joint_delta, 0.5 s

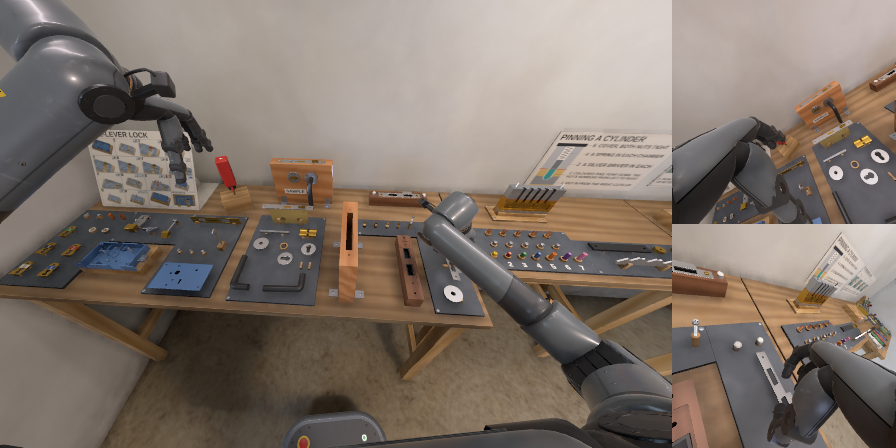R joints 15 48 -23 107 19 -101 94, 543 -379 67, -4 10 -99, 40 -91 -10, 21, tips 18 20 108, 26 72 109, 6 44 75, -13 40 67. L joints 50 73 -18 123 70 -96 50, 553 247 389, 0 0 -100, -100 0 0, 96, tips 17 13 122, 29 -106 123, 6 -107 125, -18 -107 121. Torso joints 706. Base. Camera 131 -6 614, 70 -5 -71, -7 -100 0

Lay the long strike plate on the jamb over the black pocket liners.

R544436527409493397625501t500499499i500500500m500500500r500501500 B500500500
